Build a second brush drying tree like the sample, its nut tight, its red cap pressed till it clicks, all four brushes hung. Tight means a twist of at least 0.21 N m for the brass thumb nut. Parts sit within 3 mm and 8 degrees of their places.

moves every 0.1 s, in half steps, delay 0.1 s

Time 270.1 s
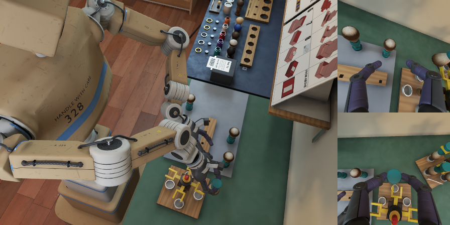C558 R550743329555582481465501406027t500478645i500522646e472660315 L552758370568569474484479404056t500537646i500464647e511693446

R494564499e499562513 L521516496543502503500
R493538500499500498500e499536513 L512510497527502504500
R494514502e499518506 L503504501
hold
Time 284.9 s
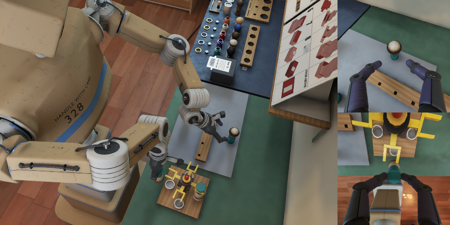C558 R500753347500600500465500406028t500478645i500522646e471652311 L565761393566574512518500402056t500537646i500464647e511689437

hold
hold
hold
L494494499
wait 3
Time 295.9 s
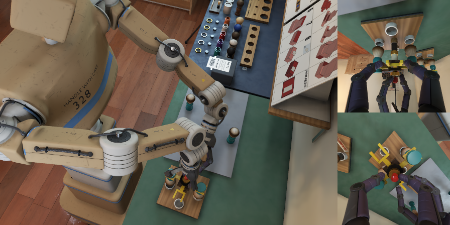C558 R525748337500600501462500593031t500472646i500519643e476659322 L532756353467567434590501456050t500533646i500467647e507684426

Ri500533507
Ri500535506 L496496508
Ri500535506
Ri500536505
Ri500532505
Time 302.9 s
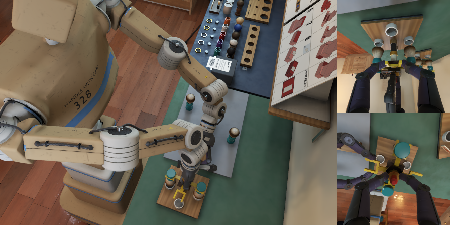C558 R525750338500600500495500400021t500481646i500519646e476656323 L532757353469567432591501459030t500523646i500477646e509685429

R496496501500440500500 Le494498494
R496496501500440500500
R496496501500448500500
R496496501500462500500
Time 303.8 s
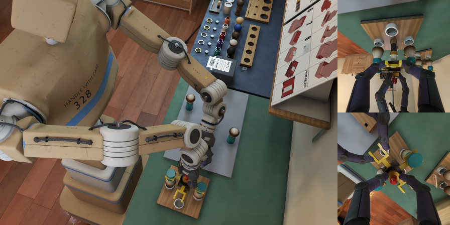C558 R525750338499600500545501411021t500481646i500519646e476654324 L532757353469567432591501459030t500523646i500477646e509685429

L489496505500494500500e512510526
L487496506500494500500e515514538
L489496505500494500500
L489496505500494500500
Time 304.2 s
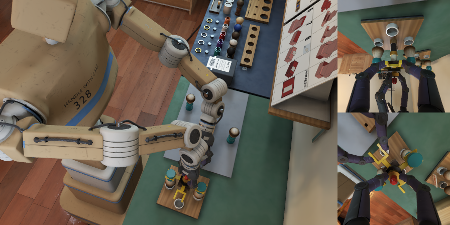C558 R525750338499600500545501411021t500481646i500519646e476654324 L531757353472567431593501463030t500523646i500477646e511688436

L489496505500494500500
L489496505500496500500
L491496504500496500500
hold
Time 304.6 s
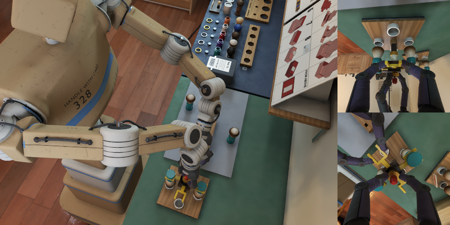C558 R525750338499600500545501411021t500481646i500519646e476654324 L530757354475567430594501467030t500523646i500477646e512691442

L495496503500502500500
L497496502
hold
hold
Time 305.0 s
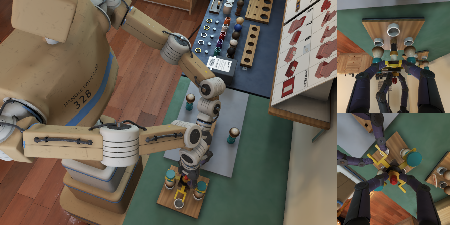C558 R525750338499600500545501411021t500481646i500519646e476654324 L531757354475567430594501466030t500523646i500477646e512690441

hold
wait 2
L496496501
hold
hold
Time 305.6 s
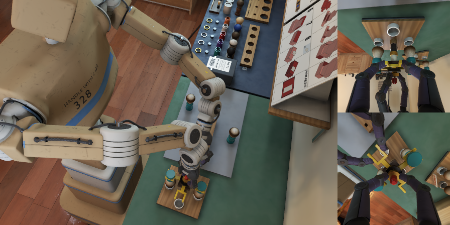C558 R525750338499600500545501411021t500481646i500519646e476654324 L531757354475567430594501466030t500523646i500477646e512690440

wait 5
L492498503500498500500
L491498504499496498500
L491496504499494498500
L491496504500494500500
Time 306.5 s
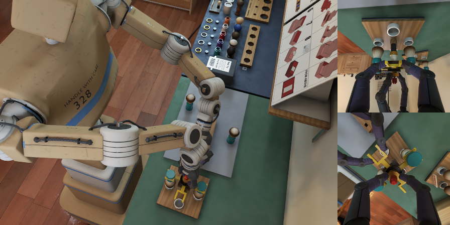C558 R525750338499600500545501411021t500481646i500519646e476654324 L530757354476567430595500468030t500523646i500477646e512692444

hold
L496496501500502500500
L498498501500506500500
L498496501500506500500
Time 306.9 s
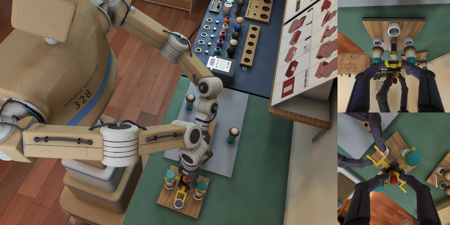C558 R525750338499600500545501411021t500481646i500519646e476654324 L530757354477567430595500469030t500523646i500477646e512692443

L497496499500506500500
L498496501500506500500
hold
hold
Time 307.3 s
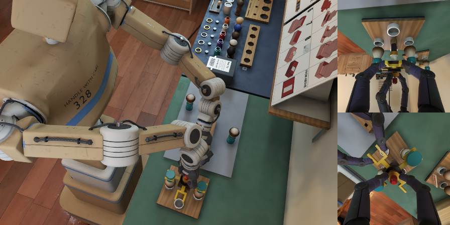C558 R525750338499600500545501411021t500481646i500519646e476654324 L531757354474567431594501465030t500523646i500477646e512689439

hold
R496496501500518500500
R494496499500538500500
R494496499502552499500
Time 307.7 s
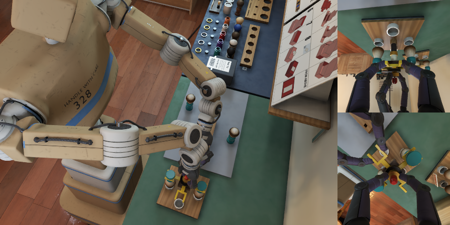C558 R525750338499600500533501405021t500481646i500519646e476655324 L531757354474567431594501465030t500523646i500477646e512689439

R494496499500560500500
R494496499500562500500
R496496501500564500500
R496496501500564500500
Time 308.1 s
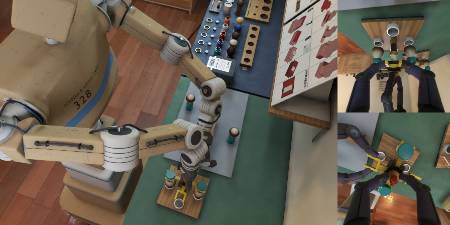C558 R525750338500600501492501400021t500481646i500519646e476657323 L531757354474567431594501465030t500523646i500477646e512689439

R494496499500564500500
R494496499500564500500
R496496501500564500500
R496496501500562500500
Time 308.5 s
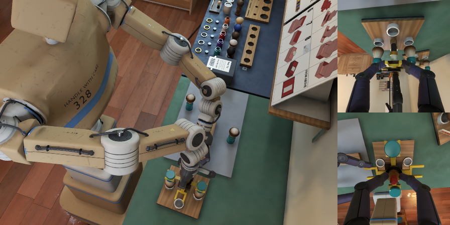C558 R525750337500600501446501416021t500481646i500519646e476660322 L531757354474567431594501465030t500523646i500477646e512689439

R494496502499564498500
R494496502499564498500
R496496501500564500500
R496496501500564500500e502506511 Lt500479492i500532485
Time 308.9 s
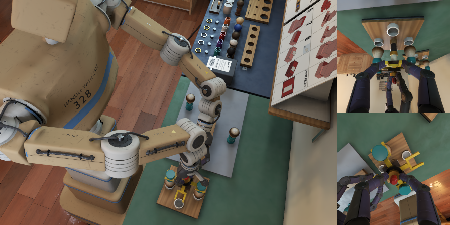C558 R525750337501600500413501451021t500481646i500519646e476662322 L531757354474567431594501465030t500523646i500477646e512689439

R494496502500564500500
R494496502500564500500e500500507
R496496501500564500500
R494496502500564500500e500502507
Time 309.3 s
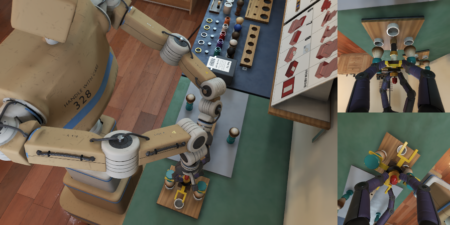C558 R525750337500600500400500503021t500481645i500519646e476662322 L531757354474567431594501465029t500523646i500477646e512690439

R494496502502564499500 Le495494489
R496496501502564499500
R496496501500564500500e501504512
R494496502500564500500
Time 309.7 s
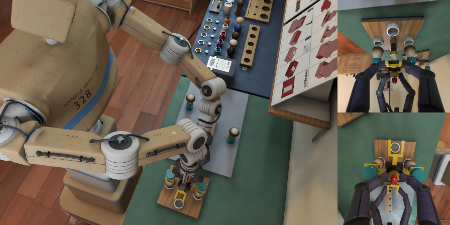C558 R525750337500600500413500550021t500481645i500519646e476662322 L531757354474567431594501465029t500523646i500477646e512689438

R496496501500562500500e503498508
R496496501500548500500
R497496502499530498500
R496496501500522500500
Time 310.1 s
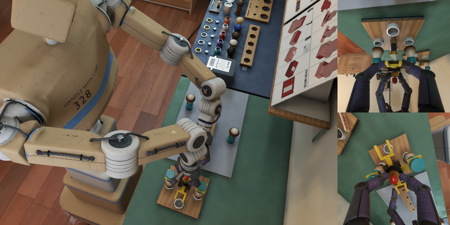C558 R525750337500600500434500575021t500481645i500519646e476662322 L531757354474567431594501465029t500523646i500477646e512689439

R496496501500498500500 L495496503
hold
hold
hold
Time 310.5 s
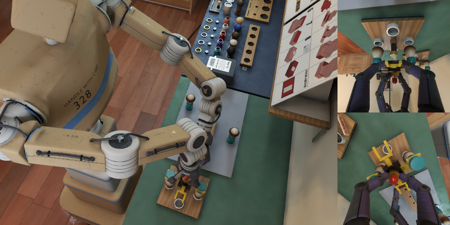C558 R525750337500600500435500576021t500481645i500519646e476662322 L531757354474567431594501465029t500523646i500477646e512689438

hold
R496496501500510500500
R496496501500524500500e503496508
R496496501500532500500
R496496501500536500500
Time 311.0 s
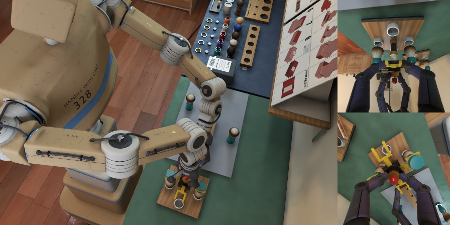C558 R525750337500600500444500583021t500481645i500519646e476662322 L531757354474567431594501465029t500523646i500477646e512689439

R496496501500540500500
R496496501499540498500e499502506
R496496501499540498500
R496496501500540500500
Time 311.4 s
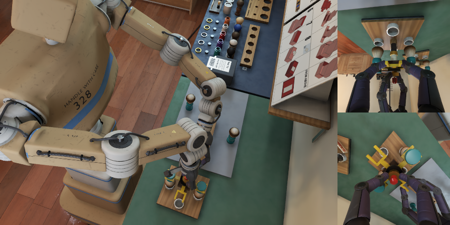C558 R525750337501600499474501596021t500481645i500519646e476662322 L531757354474567431594501465030t500523646i500477646e512689438

R496496501500540500500e504498509
R496496501500538500500
R496496501500534500500
R496496501500526500500
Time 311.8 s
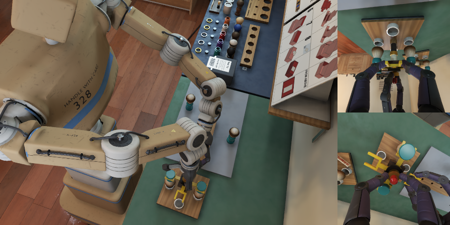C558 R525750338500600499498501600022t500481645i500519646e476662322 L531757354474567431594501465030t500523646i500477646e512689438

R496496501500516500500
hold
hold
R496496501499508498500
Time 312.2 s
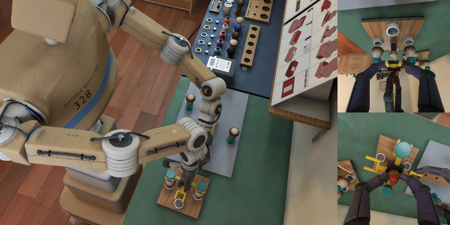C558 R525750338500600500508500600022t500481645i500519646e476662323 L531757354474567431594501465030t500523646i500477646e512689438

R496496501499516498500
R496496501500522500500e499500510
R496496501500526500500
R496496501500524500500
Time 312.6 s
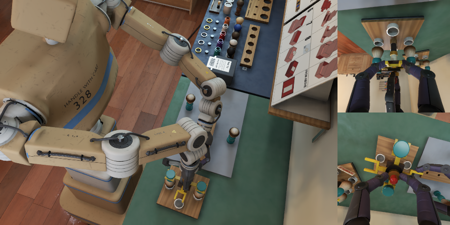C558 R525750338500600499519501598022t500481646i500519646e476662323 L531757354474567431594501465030t500523646i500477646e512689438

R496496501500518500500
R494496502500510500500
hold
hold
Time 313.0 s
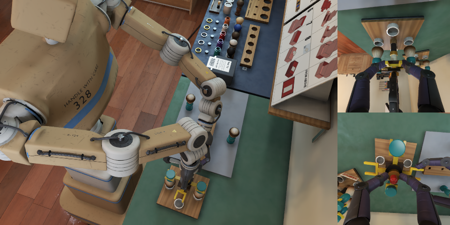C558 R525750338500600499529501596022t500481646i500519646e476663323 L531757354474567431594501465030t500523646i500477646e512689438

hold
hold
R496496501500512500500
R496496501500522500500
R496496501500522500500e501496509
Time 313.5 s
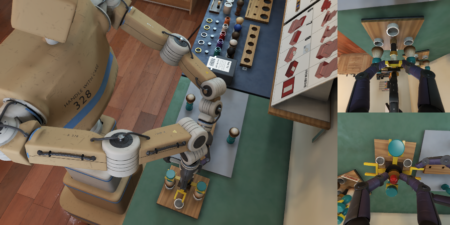C558 R525750338500600499536501593022t500481646i500519646e476663323 L531757354474567431594501465030t500523646i500477646e512689438

R496496501500520500500
hold
R496496501499506498500
hold
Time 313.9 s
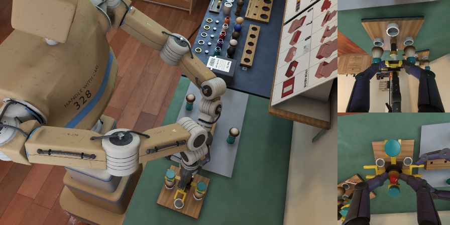C558 R525750338500600499544501590022t500481646i500519646e476662323 L531757354474567431594501465030t500524646i500477646e512689439

hold
Rt500517493i500477490 Lt500484494i500525490
Rt500506498i500492497 Lt500494499i500509498
Rt500499500i500501500 Lt500501500i500499500
Rt500497500i500503500 Lt500503500i500497500
R494498502t500495500i500504500 Lt500504500i500495500
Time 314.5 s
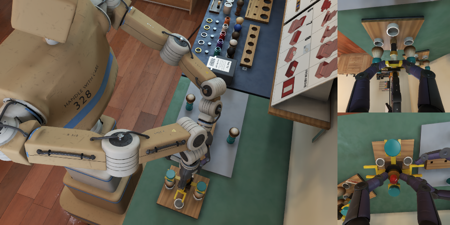C558 R525750338500600499544501590026t500479646i500521646e476662323 L531757354474567431594501465033t500526646i500476646e512689439

Rt500491500i500510500 Lt500512500i500487500
Rt500492500i500508500 Lt500510500i500489500
Rt500495500 Li500493500
Rt500499500i500502500 Lt500501500
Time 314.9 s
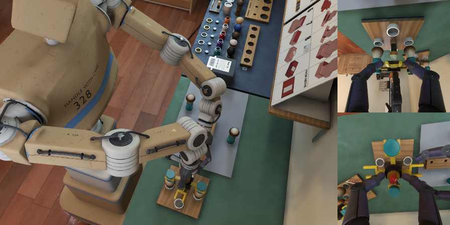C558 R525750338500600499545501589043t500470646i500529646e476662323 L531757354474567431594501465054t500536646i500465646e512689439

hold
R494494499 L496492505
R494480499 L500480519
R496464501 L509466535501500497500
R494450502e498464501 L518458556502504484500
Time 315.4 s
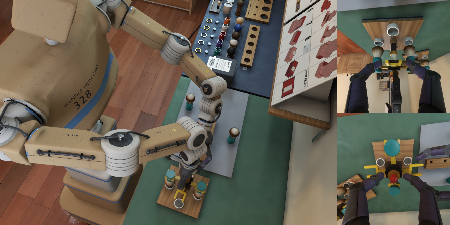C558 R525747337500600499545501589044t500470646i500530646e476660322 L532754356474567431594500465055t500536646i500465646e514689444

R494444502e498454501 L528460568501510468500
R493452500e497464507 L530478564504518452500
R493468500e498480508 L529498548509522441500
R493482497e499490510 L531508539514524438500
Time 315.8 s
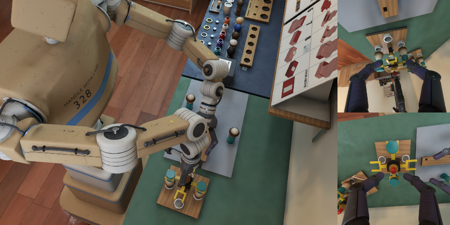C558 R525737338500600499545501589044t500470646i500530646e475651321 L539749369488575435587476456055t500536646i500465646e517688461

L530512538519526437500
L529512536521526441500
L530512538525526440500
L528514539529528442500
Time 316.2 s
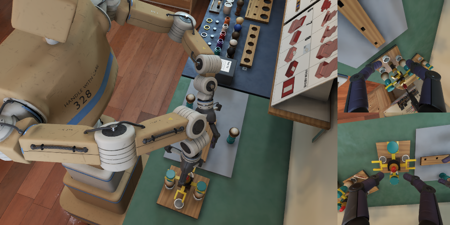C558 R525736338500600499545501589044t500470646i500530646e475650321 L547752378513583446558449436055t500536646i500465646e519685467

L529514536531528446500
L529514536536528445500
L529514536538528449500
L530514535543528452500
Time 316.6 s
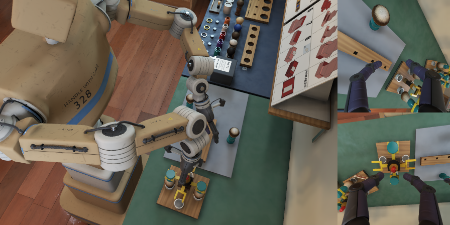C558 R525736338500600499545501589044t500470646i500530646e475650321 L555756387539584462519452414055t500536646i500465646e519683467

L529514533545526456500
L528514534546524460500
L525512531546520465500
L518508524537516473500
